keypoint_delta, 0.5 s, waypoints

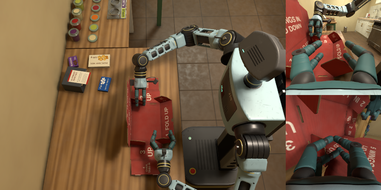R -44 1248 602, -1 64 -77, 2 -77 -64, 0, tips 18 -7 130, 19 7 130, -19 15 133, -19 8 120. L 63 1220 420, 0 7 100, 100 1 0, 55, tips 18 36 131, 19 -36 131, -19 -36 131, -19 36 131. Base. Camera 2184, -2 89 46, 100 3 0

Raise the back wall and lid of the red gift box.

R496510501503497498503497499t500502499i500497499m500491497r500484508 L478499500502503501493502500t500500500i500500500m500500500r500500500 B500500500
